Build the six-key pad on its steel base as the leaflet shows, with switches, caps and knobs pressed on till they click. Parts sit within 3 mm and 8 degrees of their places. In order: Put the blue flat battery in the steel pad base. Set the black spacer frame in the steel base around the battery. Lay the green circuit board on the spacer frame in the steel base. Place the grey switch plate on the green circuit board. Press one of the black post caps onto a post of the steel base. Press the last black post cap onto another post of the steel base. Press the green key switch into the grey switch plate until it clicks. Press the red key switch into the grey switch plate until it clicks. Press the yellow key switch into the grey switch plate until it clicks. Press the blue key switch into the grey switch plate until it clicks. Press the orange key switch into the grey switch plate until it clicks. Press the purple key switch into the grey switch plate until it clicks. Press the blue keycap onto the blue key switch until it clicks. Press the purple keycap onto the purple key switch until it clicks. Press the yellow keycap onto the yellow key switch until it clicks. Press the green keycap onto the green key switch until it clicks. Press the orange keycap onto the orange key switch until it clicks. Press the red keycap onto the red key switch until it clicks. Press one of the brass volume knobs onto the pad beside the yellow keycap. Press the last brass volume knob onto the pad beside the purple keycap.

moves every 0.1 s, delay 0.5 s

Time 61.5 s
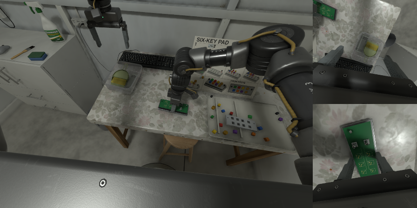C556 R524644343499600500475500403057e576547324 L454571370500600500400500510110e419495318

hold
R500483500e499485499
R501468500
R508470497500500499500
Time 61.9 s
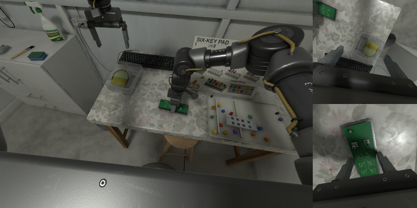C557 R524644343499600500475500403065e576547324 L454571370500600500400500510110e419495318

R517482494
R530491491
R540495489499499500500
R548498486
R551499484500499500500e547494484
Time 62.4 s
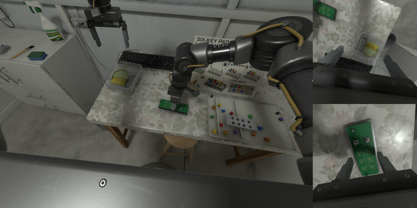C557 R524637343499600501475500403065e576541324 L454571370500600500400500509110e419495318

R553500483
R552500484500499500500
R553500484
R554499484499499499500
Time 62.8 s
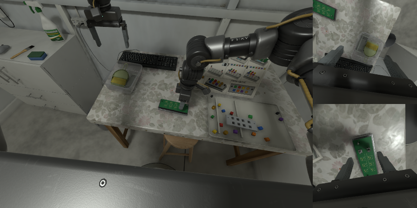C557 R535632340500600500476500403065e588537321 L454571370500600500400500510110e419495318

R552500484e543496470
R552500484500499500500e540496467
R552500485500498500500
R553500484
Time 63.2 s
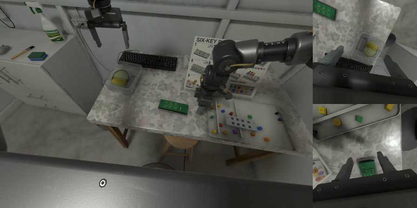C556 R557632333500600501477500403065e608537314 L454571370500600500400500510110e419495318

R553501484
R552501484500499500500
R548504486
R542507487e520504469
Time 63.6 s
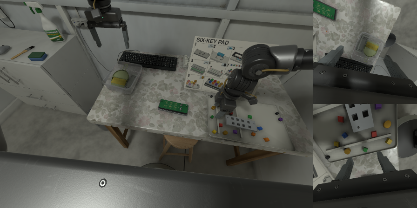C557 R579632327500600500478500402065e626536301 L454572370500600500400500510110e419495318

R529510491500499499500
R516511495
R507508499
hold
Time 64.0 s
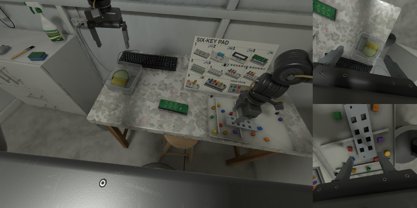C557 R601632321500600500480500402065e642537284 L454571370500600500400500510110e419495318

hold
hold
hold
R500502499501500504500
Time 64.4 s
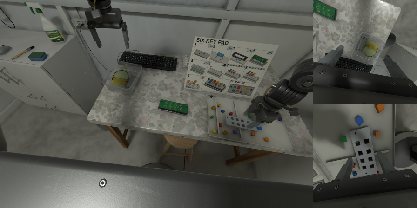C556 R613637317500600500482500402065e648540275 L454572370500600500400500510110e418495319

R501505499503500507500
R502507499504501508500
R502507500504501508500
R500509500
R498512500
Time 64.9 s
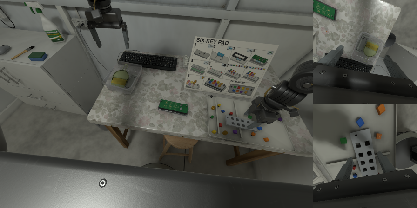C556 R614637317500600500481500402065e648540275 L454572370500600500400500510110e419495318

R497513501
R498512501
R499509501
R500506500
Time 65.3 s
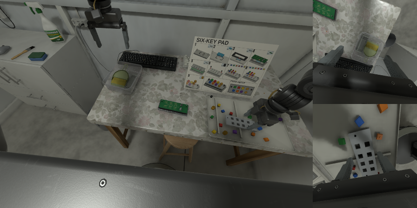C556 R615640316490599505480502402065e651543268 L454572370500600500400500510110e418495319

hold
hold
hold
R500500500500500500487
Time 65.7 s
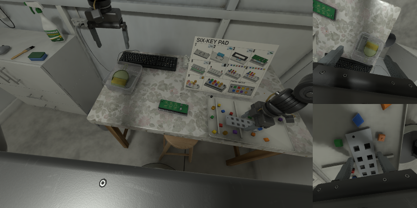C557 R614645316488599505480503402065e651546268 L454572370500600500400500510110e419495318

hold
hold
hold
hold
hold
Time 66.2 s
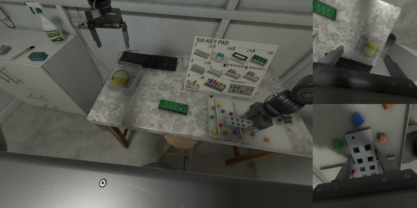C557 R614647317488599505480503402065e651547269 L454572370500600500400500510110e419495318

R501492499498500495490
R501482499496500491500
R494471502496500491500
R485467505497500494500
R470473509
R458483513499501499500
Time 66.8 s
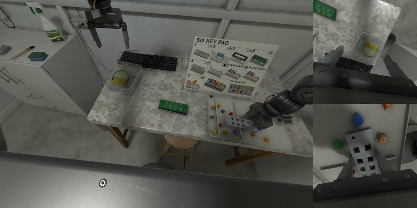C557 R614647317488599505480503402057e651547269 L454572370500600500400500510110e419495318

R451493516
R448498517500501500500
R447499517e465495540
R448499516500501501500
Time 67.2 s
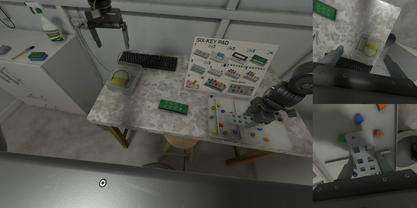C557 R612636317499600501481501402057e648541275 L454572370500600500400500510110e419495318

R448499516
R449500516500501500500
R448500517500501500500
R449500517500502500500
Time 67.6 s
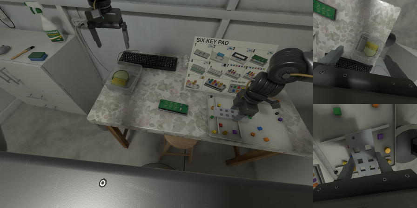C557 R593632323500600500479500402057e637538291 L454572370500600500400500510110e419495318

R447499517e454499526
R448499516e452500523
R448500516501501500500e452501520
R449501516e452503517
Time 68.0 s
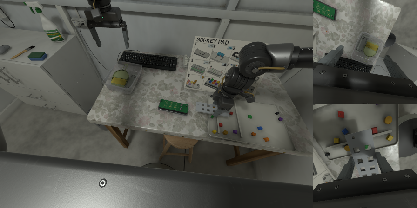C556 R571631330500600500478500402057e620537306 L454571370500600500400500509110e419495318

R453503515e456503513
R459506513500501501500
R472510509
R484511506
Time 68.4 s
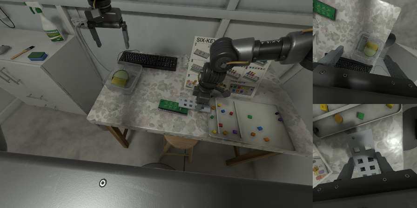C557 R550632337500600500476500403057e601538317 L454572370500600500400500510110e419495318

R495508502501500500500
R499503500
hold
hold
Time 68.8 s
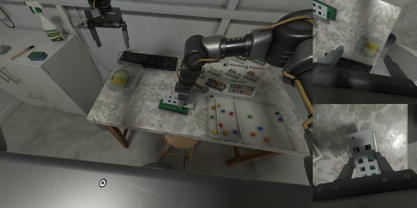C557 R530633343500600500475500403057e582539323 L454571370500600500400500509110e419495318

R503500495
R505501491
R504501493
R501501497
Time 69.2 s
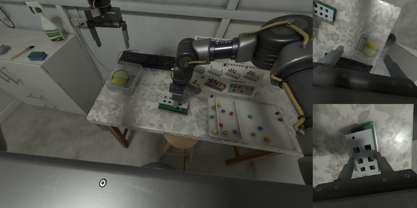C557 R526636344500600500474500403057e577542324 L454571370500600500400500510110e419495318

hold
hold
hold
hold
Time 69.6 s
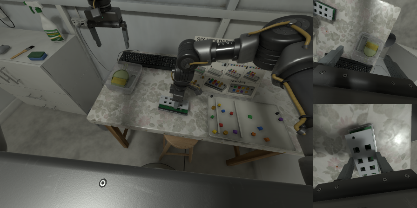C557 R527636343500600500474500403057e579542323 L454571370500600500400500510110e419495318

hold
R500500500500501500500
R500501500
R500503500
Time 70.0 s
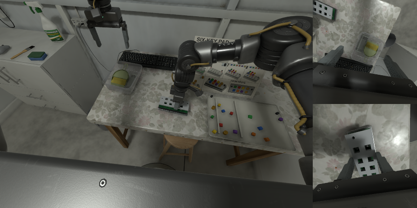C557 R527637342500600500474500403057e579542323 L454571370500600500400500510110e419495318

R500505500
R500506499
R500506499
R500506500
R500506500
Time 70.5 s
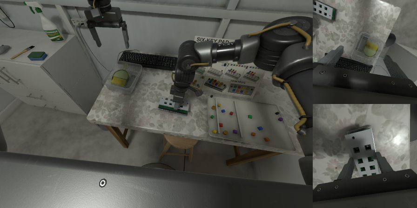C557 R527637342500600500474500404057e579543323 L454571370500600500400500510110e419495318

R500505500
R501506500
R500505500
R500503500
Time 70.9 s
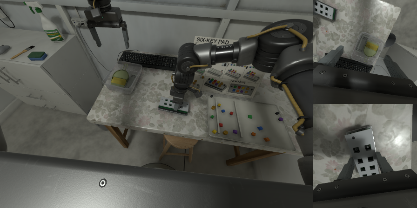C557 R527639342500600500474500403057e579544324 L454571370500600500400500510110e419495318

hold
hold
R500501500499500500515
hold
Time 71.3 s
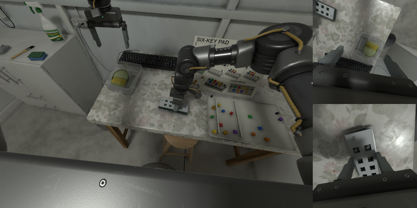C556 R527642342500600500474500403057e579546324 L454571370500600500400500510110e419495318

hold
hold
hold
hold
R500483500500500500460
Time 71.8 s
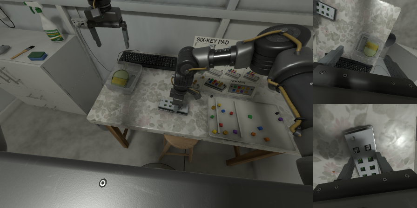C556 R527642342500600500474500403057e579547324 L454571370500600500400500510110e419495318

R502469500500500500460
R509470503501500500460
R518484506500500500460e516485496
R530494511500499500460e521491495
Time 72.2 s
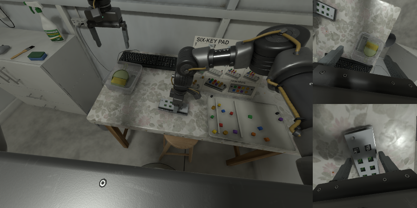C557 R527643342500600499474500403072e579547324 L454571370500600500400500510110e419495318

R541498515500498500462e528495493
R549499517e534496490
R553499518500499500500e533498489
R553499519500498500500e532496488
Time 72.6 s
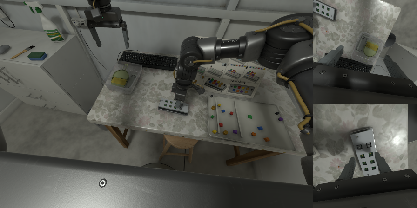C556 R530633343500600500474500403045e581541323 L454571370500600500400500510110e419495318

R554500520500498500500
R553501520500498500500
R552502519
R548505517500498500500
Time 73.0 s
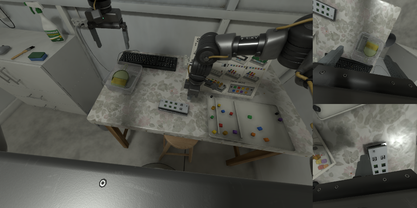C557 R547632349500600500476500403000e592538320 L454572370500600500400500510110e419495318

R542510514
R528514510
R515515505501499499500
R505510502
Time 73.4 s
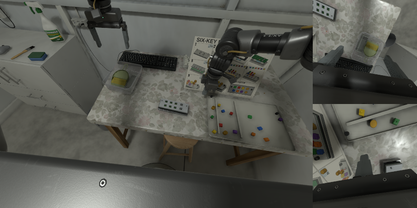C557 R569633357500600500479500402000e604538316 L454572370500600500400500510110e419495318

hold
hold
hold
hold
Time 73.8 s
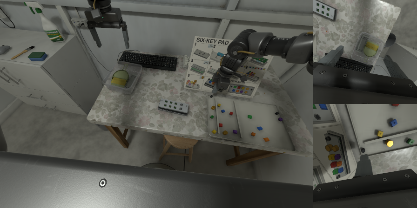C557 R584637363499600499480499402000e609541313 L454572370500600500400500510110e418495318

R499506501
R499513501499501500500
R500515500
R500513500
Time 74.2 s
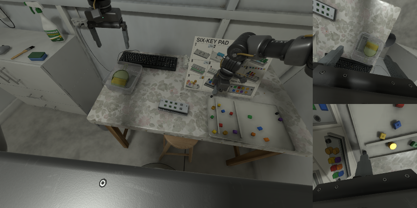C556 R585639363500600500481500402000e609542313 L454572370500600500400500510110e419495318

R500510500
R500507500
hold
hold
R500501500
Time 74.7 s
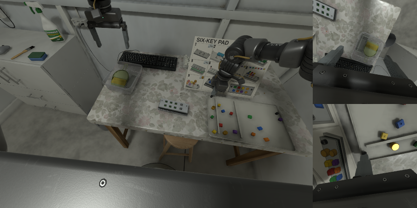C557 R584643363500600499480499402000e608545314 L454572370500600500400500510110e419495318

hold
hold
R499501497e502497500
R499501493e504496498
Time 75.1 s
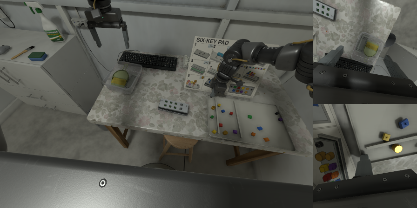C556 R584646363500600499480499402000e608547315 L454572370500600500400500510110e419495318

R499501491
R500501491
R500501492
R500501492
R499501491
R499501492
R499501495
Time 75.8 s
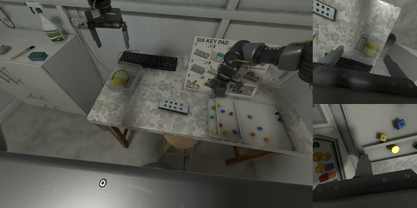C556 R584646361500600500480500402000e609546314 L454572370500600500400500510110e419495318

hold
R500497499
R500493499
R500486500
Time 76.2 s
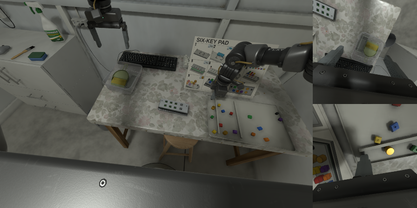C556 R584646358500600500480500402000e611546313 L454572370500600500400500510110e419495318

R500483500
R500485500
R500490500
R500495500
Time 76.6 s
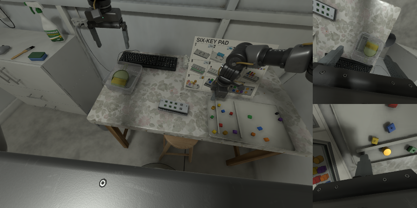C557 R584646356500600500480500402000e612545312 L454572370500600500400500510110e419495318

hold
hold
R500502502500497500520
R500504504501494500500
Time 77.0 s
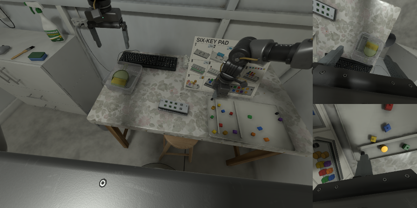C556 R584640357500600500480500402000e613542311 L454572370500600500400500510110e419495318

R500506504501493500500
R501507503500494500500
R501507502
R500506501
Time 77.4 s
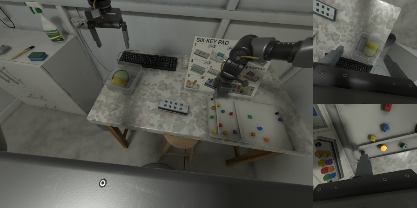C557 R584639356500600499480499402000e613541311 L454572370500600500400500510110e419495318

R499506500
R500506500
R500509500
R500510500
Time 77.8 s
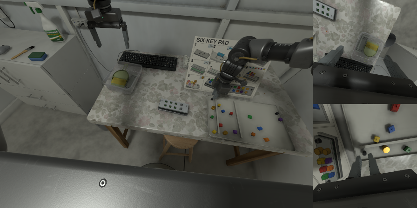C557 R584641358500600500489500401020e612542312 L454572370500600500400500510110e419495318

R500511500
R500508500
hold
R500501500
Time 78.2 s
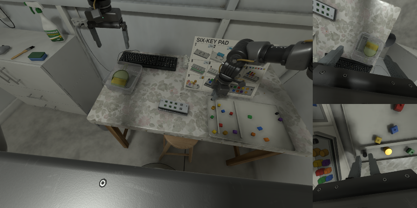C557 R584643358500600500489500401020e612544312 L454572370500600500400500510110e419495318

hold
hold
R500500499500500500480
hold
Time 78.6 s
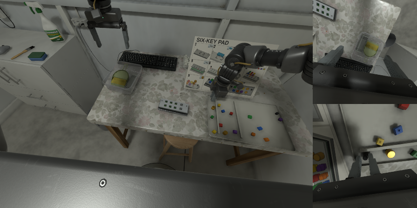C557 R584648358500600500489500401020e611547313 L454572370500600500400500510110e419495318

hold
hold
hold
hold
R500491500
